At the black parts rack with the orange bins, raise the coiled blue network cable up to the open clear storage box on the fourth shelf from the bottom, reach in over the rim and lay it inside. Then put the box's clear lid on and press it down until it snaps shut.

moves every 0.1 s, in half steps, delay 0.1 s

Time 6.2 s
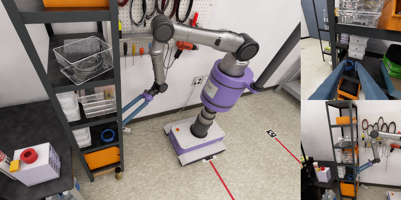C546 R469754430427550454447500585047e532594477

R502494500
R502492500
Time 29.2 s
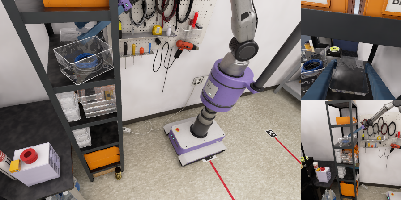C546 R419605467419550470465500594160e596497496

R516424468500492500500
R530448435500482500500
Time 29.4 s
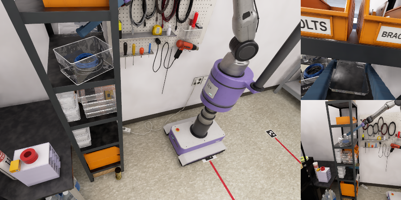C546 R419597467419550470465500594160e601494495

R536472415498476502500
R541490408498472500500
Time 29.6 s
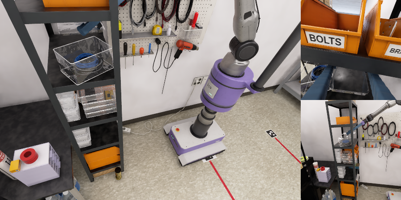C546 R423591458421550464458499591160e604493494

R543498406498472500500
R543500406498472500500
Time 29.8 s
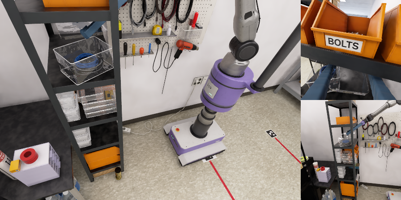C546 R427591448425550457449499586160e605492493

R541500410498472500500
R539500417498474500500
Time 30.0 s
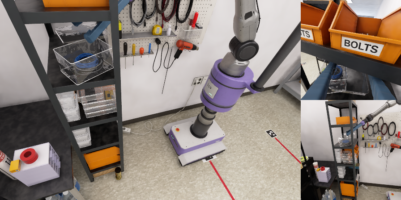C546 R432591437429549450441499581160e604492492

R538500423498476498500
R534500426498478500500
